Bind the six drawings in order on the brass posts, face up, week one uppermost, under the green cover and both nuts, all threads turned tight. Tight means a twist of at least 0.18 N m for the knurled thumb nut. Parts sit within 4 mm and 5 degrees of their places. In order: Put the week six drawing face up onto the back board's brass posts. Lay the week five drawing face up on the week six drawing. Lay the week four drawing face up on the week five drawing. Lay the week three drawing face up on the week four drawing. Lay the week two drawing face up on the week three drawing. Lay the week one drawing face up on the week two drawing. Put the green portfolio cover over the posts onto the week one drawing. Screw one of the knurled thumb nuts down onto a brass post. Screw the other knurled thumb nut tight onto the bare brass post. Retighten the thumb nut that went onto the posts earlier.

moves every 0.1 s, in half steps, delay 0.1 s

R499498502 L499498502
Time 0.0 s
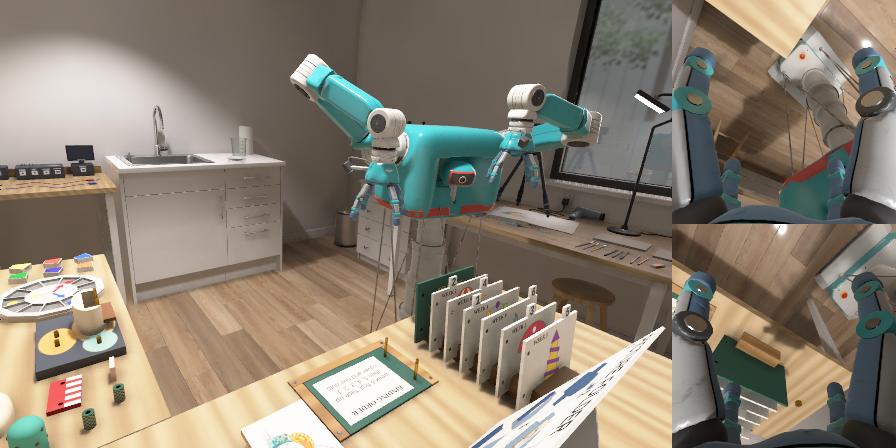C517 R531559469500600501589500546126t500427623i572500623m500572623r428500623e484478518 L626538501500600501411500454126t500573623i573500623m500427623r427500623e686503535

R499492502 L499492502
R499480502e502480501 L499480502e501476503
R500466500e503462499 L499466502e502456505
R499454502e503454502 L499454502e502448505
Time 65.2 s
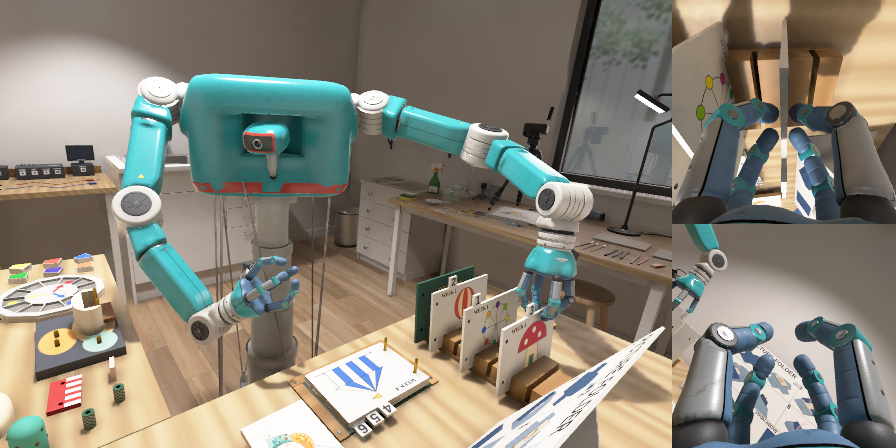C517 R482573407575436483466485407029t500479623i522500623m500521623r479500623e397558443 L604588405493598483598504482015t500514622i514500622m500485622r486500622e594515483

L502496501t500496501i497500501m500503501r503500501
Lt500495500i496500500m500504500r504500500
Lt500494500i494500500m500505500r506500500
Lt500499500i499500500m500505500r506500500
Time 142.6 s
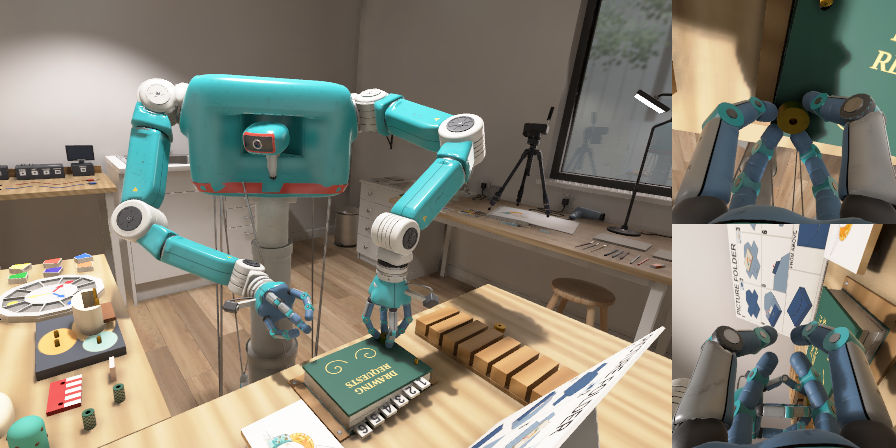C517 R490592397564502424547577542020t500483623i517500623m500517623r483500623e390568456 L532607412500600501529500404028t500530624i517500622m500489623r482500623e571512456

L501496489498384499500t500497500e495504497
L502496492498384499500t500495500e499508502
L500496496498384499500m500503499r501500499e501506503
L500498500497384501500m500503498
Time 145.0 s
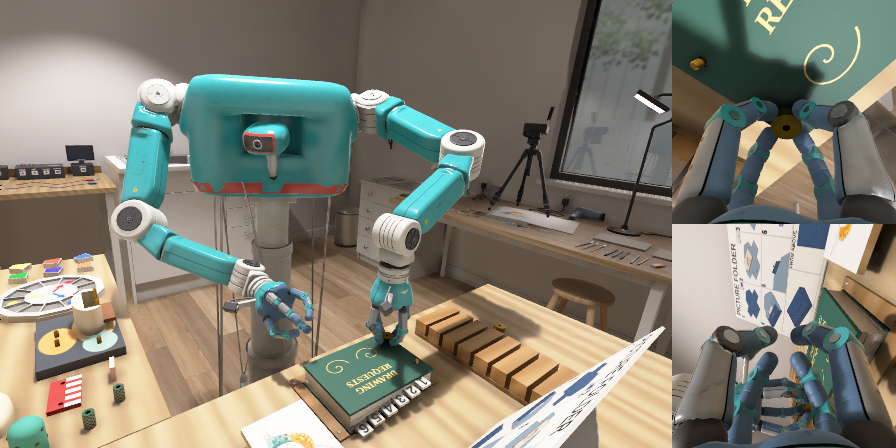C517 R490592397564502423547577542020t500483623i517500623m500517623r483500623e390568456 L533606410501600500414501449022t500519624i516500624m500483624r479500624e573520460

Lt500491494i484500490m500522488r519500490
L494498503501506503500i484499491r518499491
L495496502501540503500i485499492m500520489r517499492
L496496500501582503500i486499492m499518490r517499492
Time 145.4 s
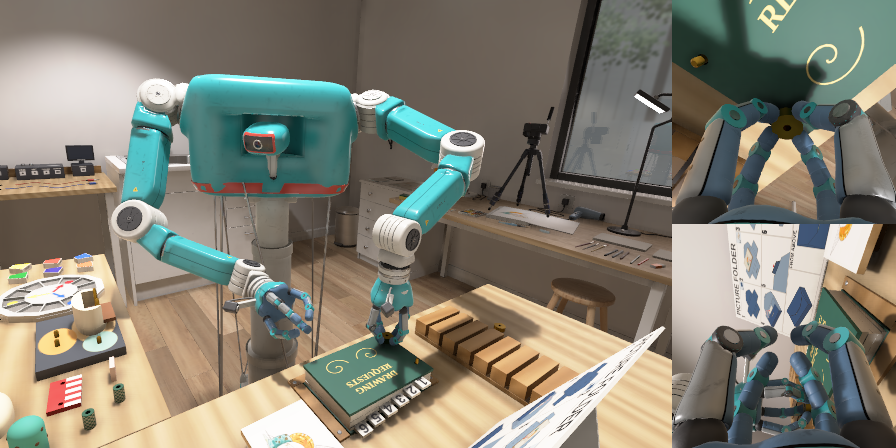C517 R491592397564502423547577542020t500483623i517500623m500517623r483500623e390568456 L533607410501600501409501458020t500519622i515500622m500485623r481500623e573520460

L496496500502606501500i486499493m499518490r517499492
L496496500500610500500i486499493r517499492e495488493
L496496503499610502500
L496496503502610501500i486499493m499518491r517499492
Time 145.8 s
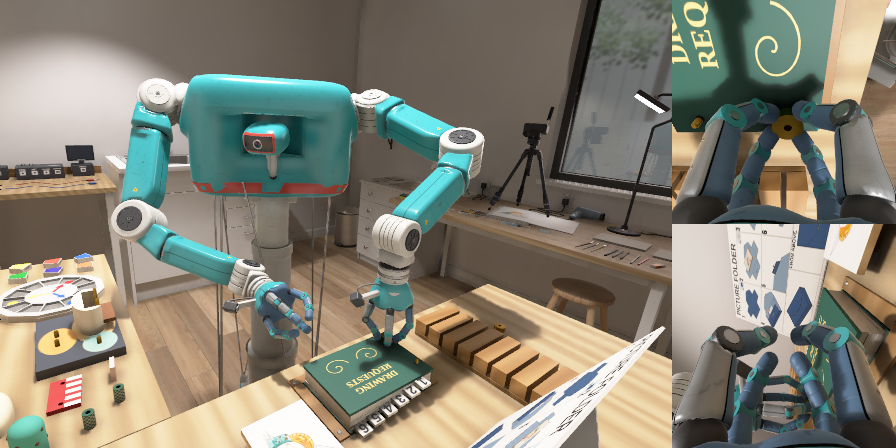C517 R490592397564502423547577542020t500483623i517500623m500517623r483500623e390568456 L533607410501600500407501537020t500519622i515500622m500486623r481500623e572518459

L496496503502610501500i486499493m499518491r517499492e495490493
L496496503502608501500i486499493m499518491r517499492
L498496503502608501500i486498493m499518490r517498491
L498496503502610501500i486498493m499518490r517498491
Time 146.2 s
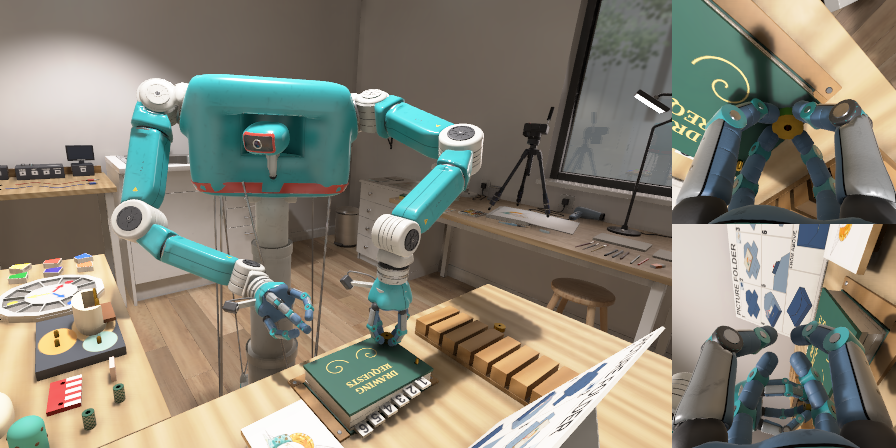C517 R490592397564502424547577542020t500483623i517500623m500517623r483500623e390568456 L532607410500600500464500593020t500519622i515500622m500486623r481500623e572517458

L500496504500610500500i487498493m499518490r517498491e497492494
L500496504500608500500i486498493m498518490r517498492
L502496505501608498500i487498493m498518490r517498492
L502496505501610498500i487498493m498518490r517498491
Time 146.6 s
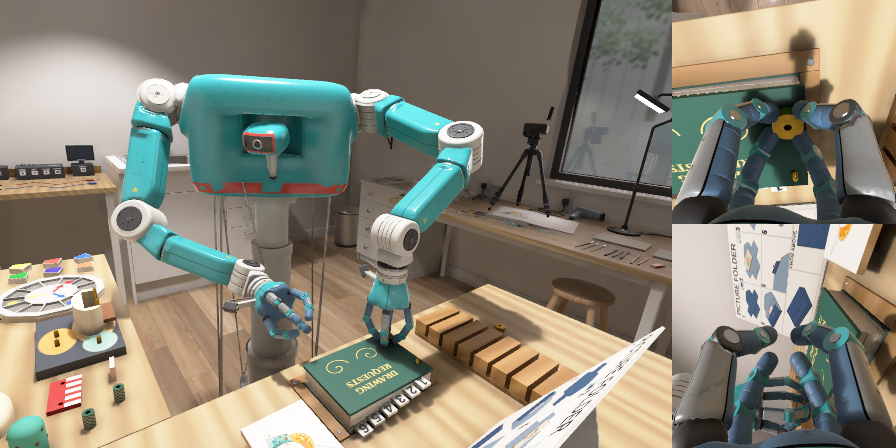C517 R490592397564502424547577542020t500483623i517500623m500517623r483500623e390568456 L532607411500600500545500589020t500519622i515500622m500486623r481500623e572515458

L503496504503610499500i487498493m498518490r517498491e497490496
L503496504503608499500i487498493m498518490r517498491
L503496504500608500500i487498493m498518490r517498491
L503496502500610500500i487498493m498518490r517498491e499492497
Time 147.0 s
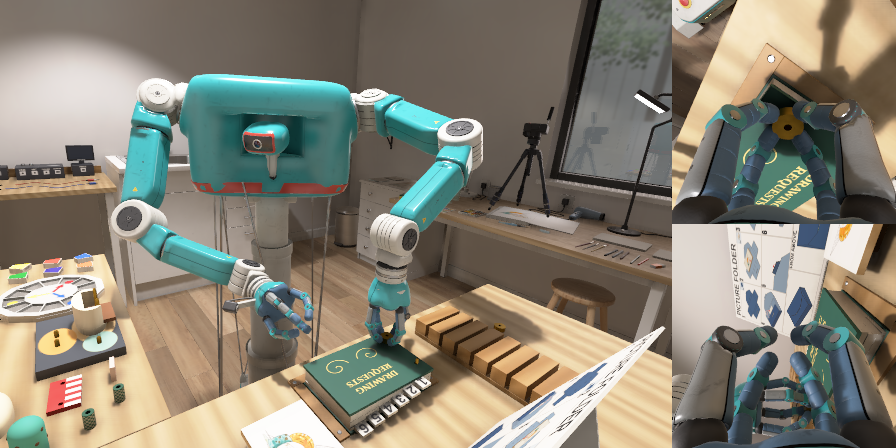C517 R490592397564502423547577542020t500483623i517500623m500517623r483500623e390568456 L532607411500600500596500527020t500519622i515500622m500486623r481500623e571514457

L503496502501610498500t500491496i487498493m498518490r517498491
L504496500501610498500i487498493m498518490r517498491
L504496500502610501500i487498493m498518490r517498491
L503496499502608501500i487498493m498518489r517498491e497492496
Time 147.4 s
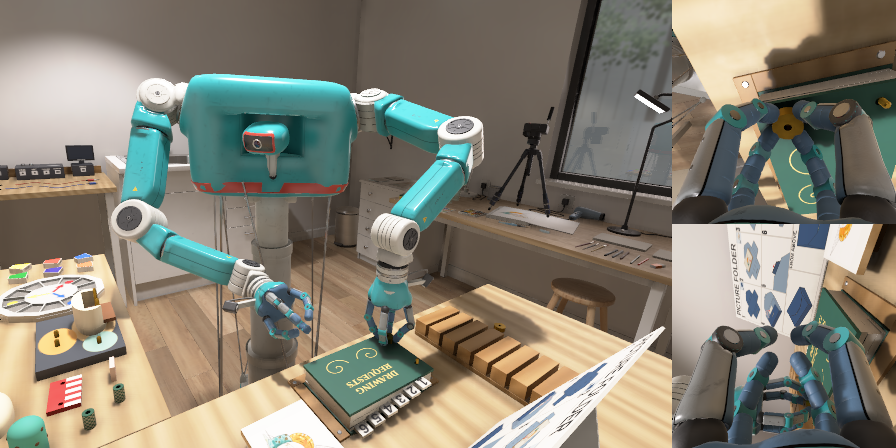C517 R490592397564502423547577542020t500483623i517500623m500517623r483500623e390568456 L533607411500600500585500447020t500519622i515500622m500486623r481500623e571513457

L503496499500608500500i487498493m498518489r517498491
L503496499500610500500i487498493m498518490r517498491
L500496500500610500500i487498493m497518490r517498491
L500496500500608500500t500492497i489498495m498515492r515498493e496492495
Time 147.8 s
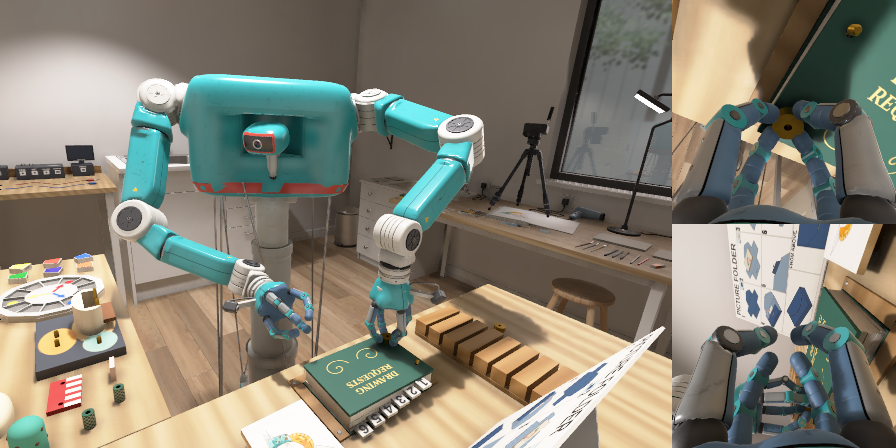C517 R490592397564502423547577542020t500483623i517500623m500517623r483500623e390568456 L533607411500600500528500404020t500519622i515500622m500486623r481500622e571512457

L498496499500608500500t500497499i495499498m499507497r506499498
L498496499500604500500t500501500i501500500m500499500r499500500
L497496501500536500500t500502500i502500500m500498500r498500500
L498498503500446500500t500503500i503500500m500497500r497500500
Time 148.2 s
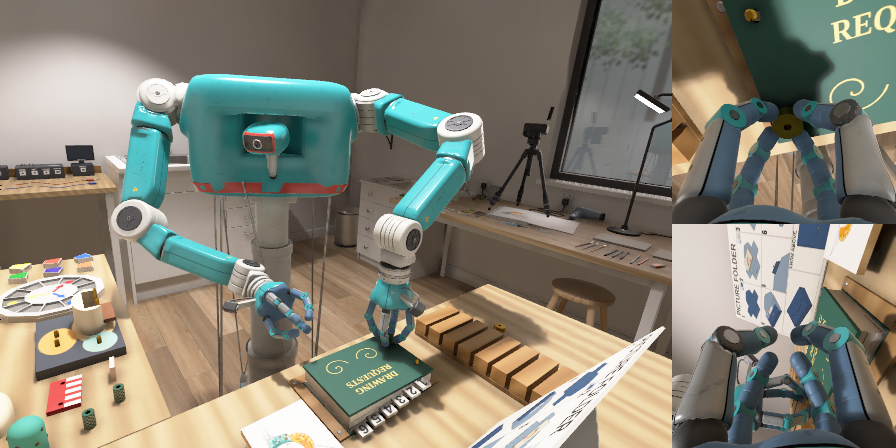C517 R490592397564502423547577542020t500483623i517500623m500517623r483500623e390568456 L533607411500600500456500410023t500520623i516500623m500484624r480500623e571511456

L498498503500400500500t500504500i503500500m500497500r496500500e498500499
L499498502498390499500t500502500r497500500
L497496501498390499500i505500500m500494500r499500500
L497498501500390500500
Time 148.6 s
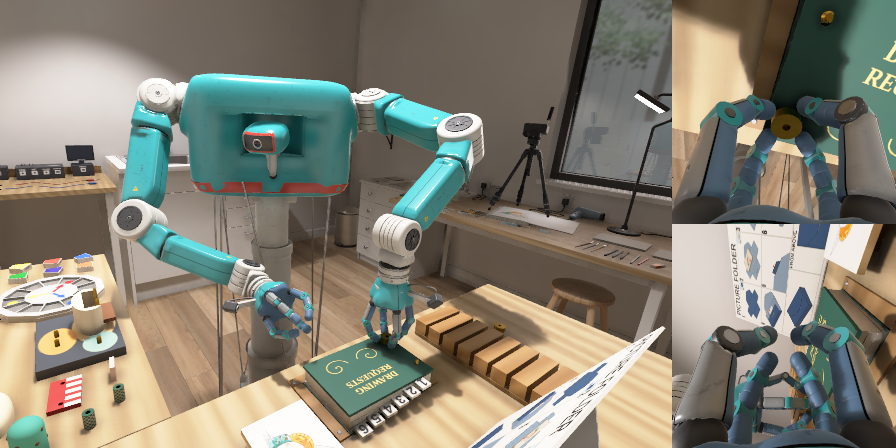C517 R490592397564502423547577542020t500483623i517500623m500517623r483500623e390568456 L533607411500600500527500404029t500524623i519500623m500481623r476500623e570512456

L500498500500390500500i504500500r499500500e498502499
L499498502498390499500m500497500
L499496502498390499500i502500500r499500500
L501496503498388499500t500501500
